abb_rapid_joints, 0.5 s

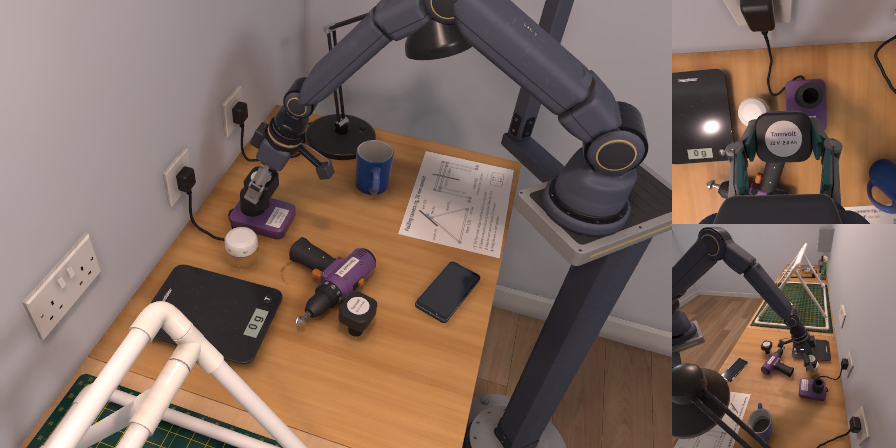R joints 39 51 -4 91 3 17 2, 524 -372 145, 26 -26 -93, -72 -70 0, 59. Camera 819 481 922, -34 -63 -70, -90 44 4
MoveAbsJ [38.8,50.6,-3.7,91.1,3.4,16.9,2.1], vmax, fine, tool0;
g_MoveTo 58.7;

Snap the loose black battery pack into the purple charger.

MoveAbsJ [48.0,56.3,0.9,78.0,2.1,23.7,-5.7], vmax, fine, tool0;
g_MoveTo 49.6;
